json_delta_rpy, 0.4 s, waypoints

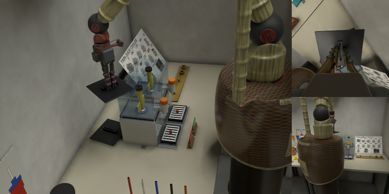R 467 465 366, 0 1 -100, 100 2 0, 16. Base. Camera -694 975 1164, 70 -41 -58, -57 -82 -10

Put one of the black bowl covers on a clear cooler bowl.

{"arm": {"position": {"x": -11.5, "y": -103.3, "z": -3.7}, "rotation": {"roll": -0.3, "pitch": 0.4, "yaw": 28.2}, "grip": 0.07}, "base": {"forward": 0.2, "left": 0.2, "turn_left": 0.0}}
